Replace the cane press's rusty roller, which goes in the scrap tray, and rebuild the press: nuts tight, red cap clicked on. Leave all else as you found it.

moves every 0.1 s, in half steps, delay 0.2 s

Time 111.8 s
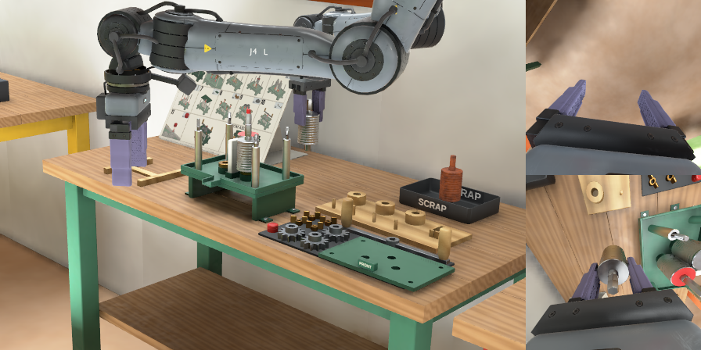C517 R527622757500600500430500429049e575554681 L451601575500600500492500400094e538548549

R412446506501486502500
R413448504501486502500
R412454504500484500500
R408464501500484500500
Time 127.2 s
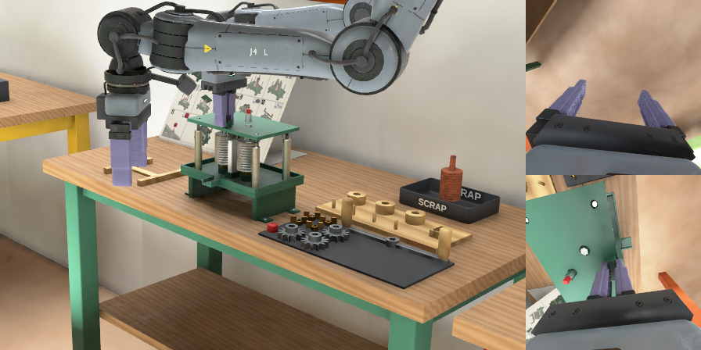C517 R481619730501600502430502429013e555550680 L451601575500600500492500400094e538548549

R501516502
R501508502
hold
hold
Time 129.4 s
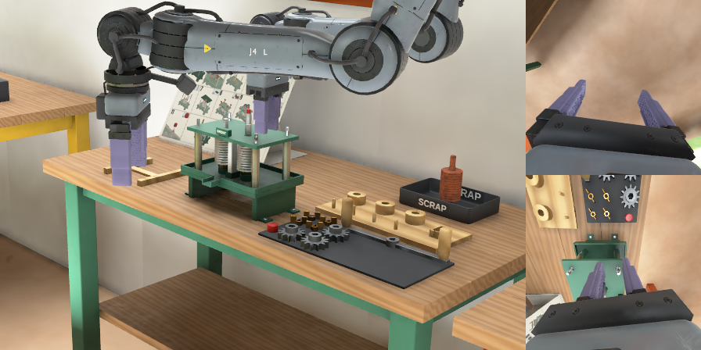C517 R507619711499600500445500417033e581557663 L451601575500600500492500400094e538548549

R567596451
R565596453
R559592458
R548586464
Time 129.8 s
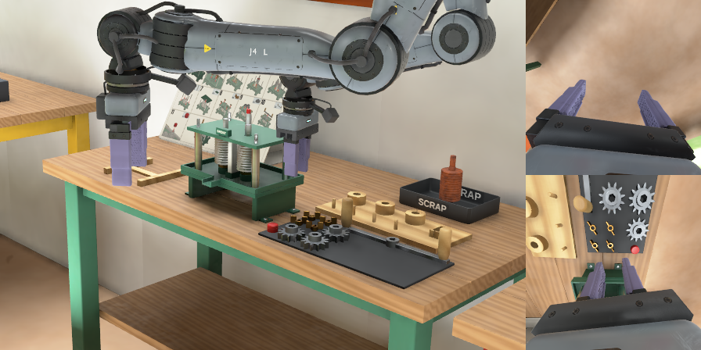C517 R523640700500600500446500416033e593556653 L451601575500600500492500400094e538548549

R529566480
R510542492
R500518500
hold
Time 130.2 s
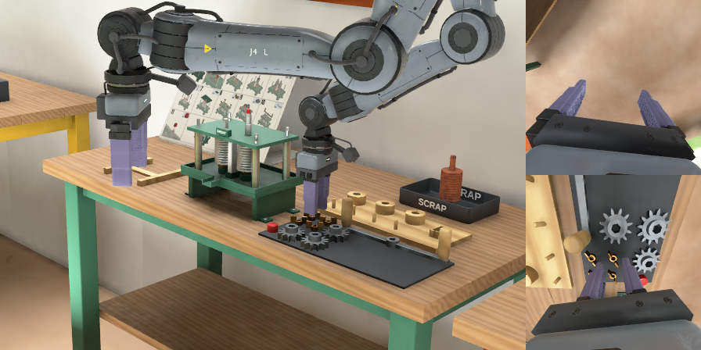C517 R532657694500600500446500416033e597555651 L451601575500600500492500400094e538548549

hold
hold
R500516500
R500534500
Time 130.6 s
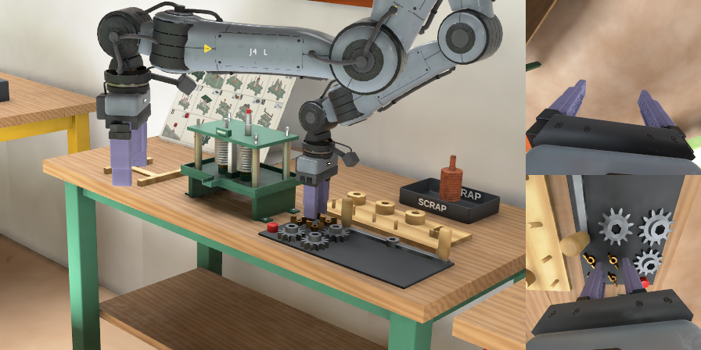C517 R532658694499600500446500416033e596555651 L451601575500600500492500400094e538548549

R498538501500502500500
R498530501500502500467
R500518500
hold
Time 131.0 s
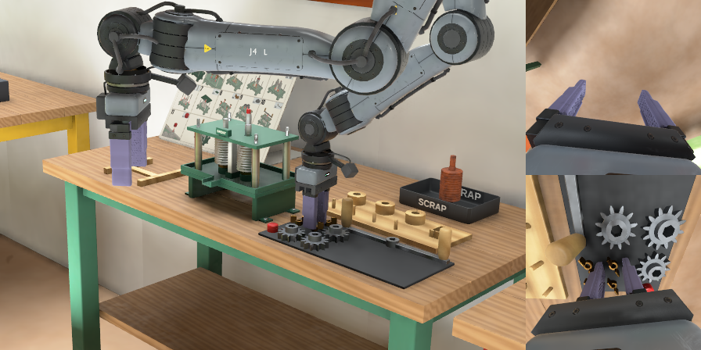C517 R532664694500600500445500416033e593556653 L451601575500600500492500400094e538548549

hold
hold
hold
hold
hold
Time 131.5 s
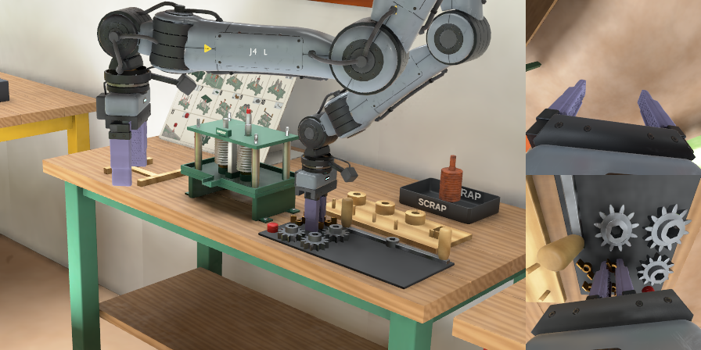C517 R532667694500600500445500416014e591556654 L451601575500600500492500400094e538548549

R500482500
R494462502
R481440512
R464422523
R452412531
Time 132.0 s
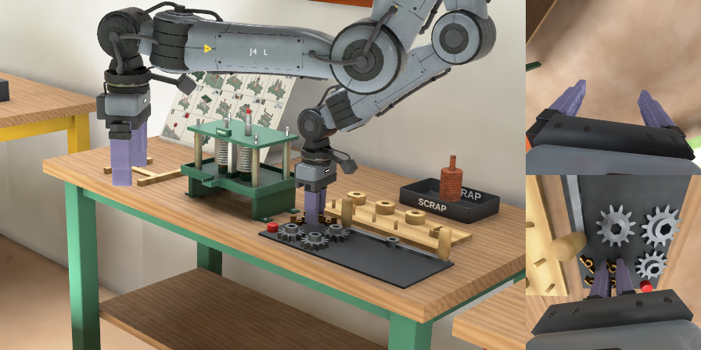C517 R531661694500600500445500416014e593556653 L451601575500600500492500400094e538548549

R445406536
R442406540
R442406540
R441406540
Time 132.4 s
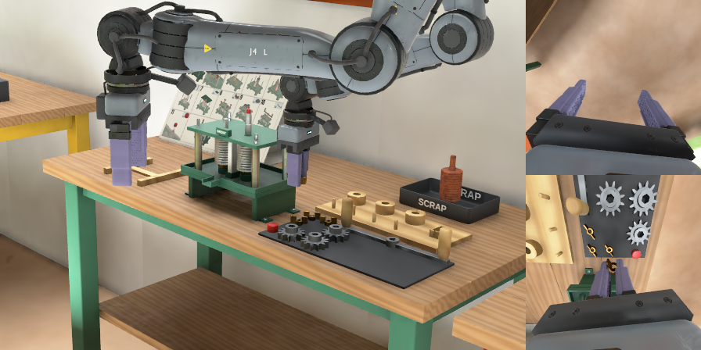C517 R520641701499600500445500416014e593556654 L451601575500600500492500400094e538548549

R439412541
R437426542
R440446538
R459480527
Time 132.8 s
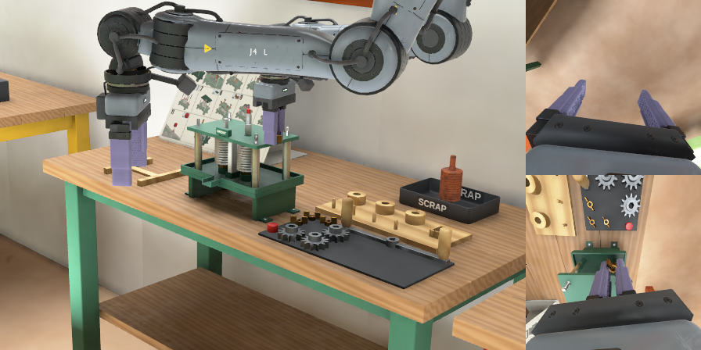C517 R507621710499600500445500416014e584557660 L451601575500600500492500400094e538548549

R482508514
R495514504
hold
hold
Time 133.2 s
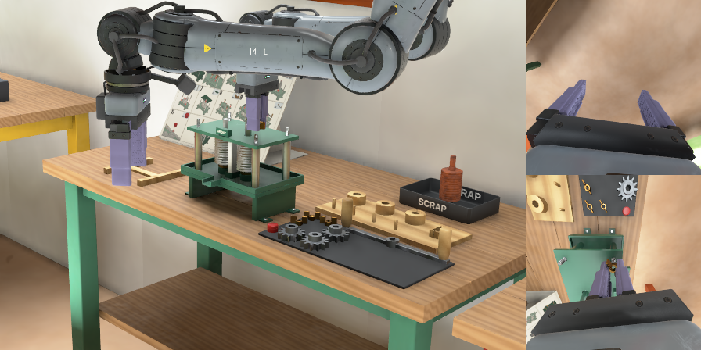C517 R499618715500600500445500416014e575556666 L451601575500600500492500400094e538548549

hold
R500504500
R500508500500502500500
R500514500
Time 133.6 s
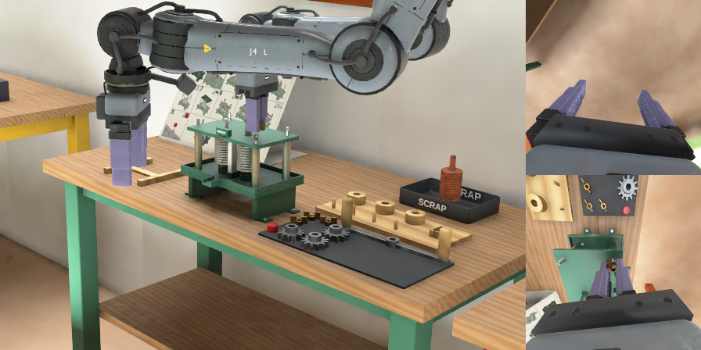C517 R499618715500600500445500416014e575556666 L451601575500600500492500400094e538548549

R500522500
R500520500
R500516500
hold
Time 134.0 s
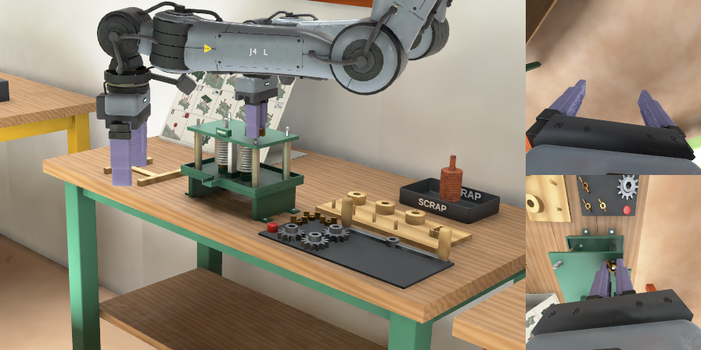C517 R499622715500600500444500417014e575556666 L451601575500600500492500400094e538548549

hold
hold
R500500500500500500532
hold
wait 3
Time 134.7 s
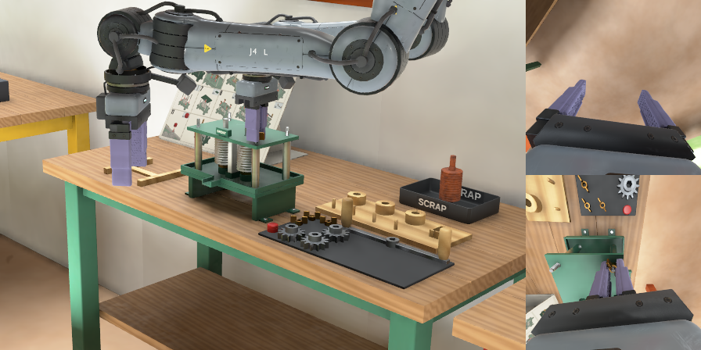C517 R499623715500600500444500417014e575556666 L451601575500600500492500400094e538548549

hold
hold
hold
hold
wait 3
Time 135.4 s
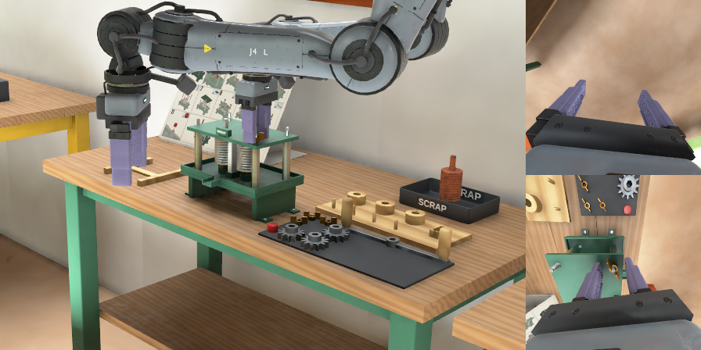C517 R499623715500600500444500417046e575556666 L451601575500600500492500400094e538548549

R503496490
R513488472
R514486458
R508494454
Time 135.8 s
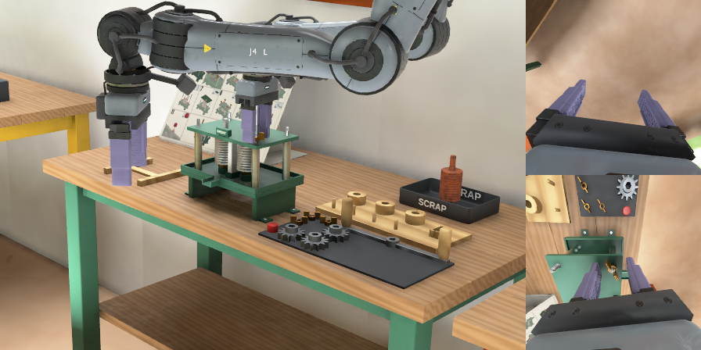C517 R499623714500600500444500417046e575556666 L451601576500600500492500400094e538548549

R490498463
R472500472
R453500490
R440500517500500500500
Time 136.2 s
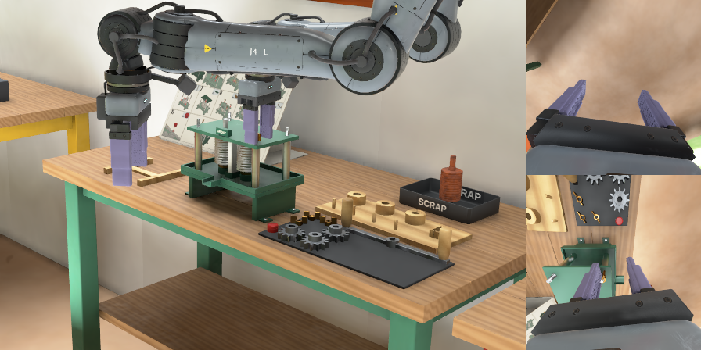C517 R500621705500600500444500417047e580556663 L452601576500600500492500400094e538548549

R447498540
R471498548
R505500541
R531500529
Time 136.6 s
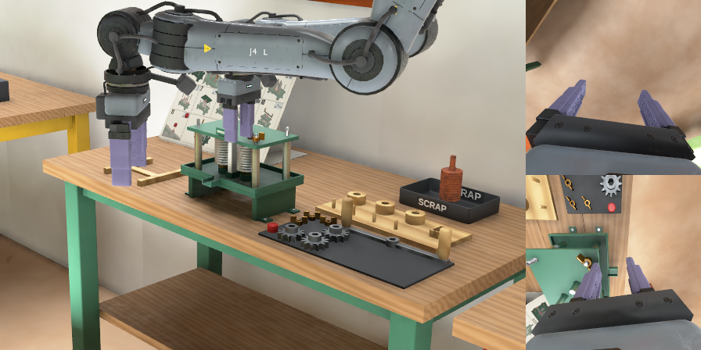C517 R489621709500600500444500417046e570555667 L451601575500600500492500400094e538548549

R547500510
R560502483
R554504462
R531504452
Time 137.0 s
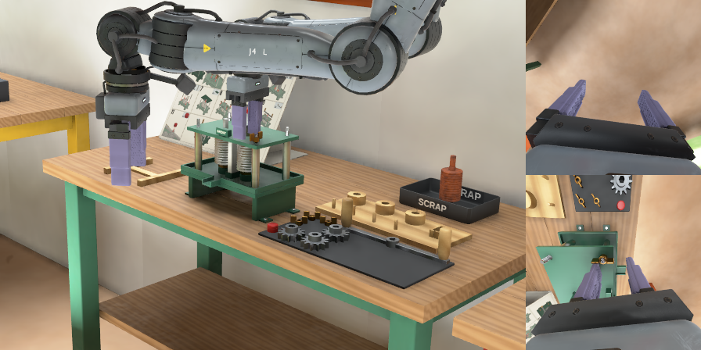C517 R494621714499600500444500417045e572556667 L451601575500600500492500400094e538548549

R493500460
R469500471
R453500490
R441500519
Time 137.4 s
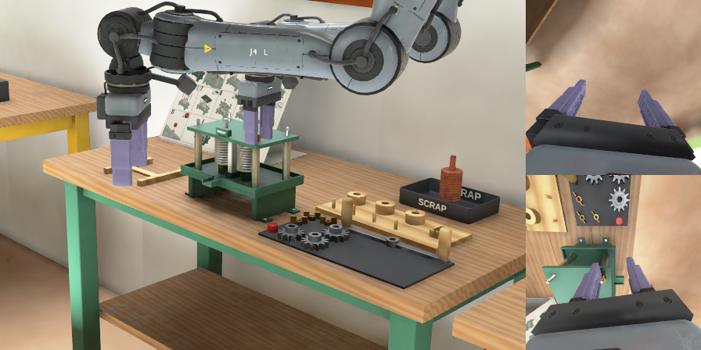C517 R501621706500600501444500417047e580556663 L451601576500600500492500400094e538548549

R449498539
R471496548
R507500540
R531500529
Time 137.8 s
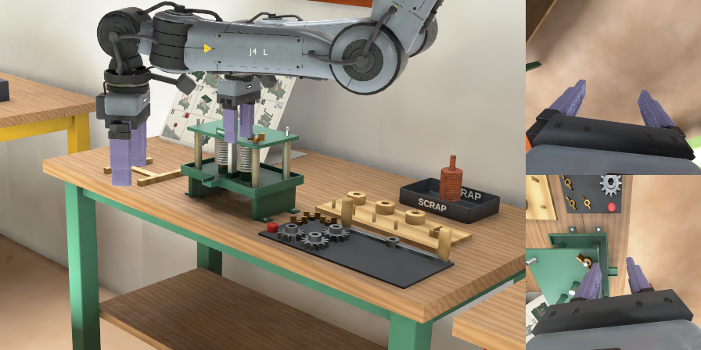C517 R489621709500600500444500417046e570555667 L451601575500600500492500400094e538548549

R547500510
R560502483
R554504462
R531504452
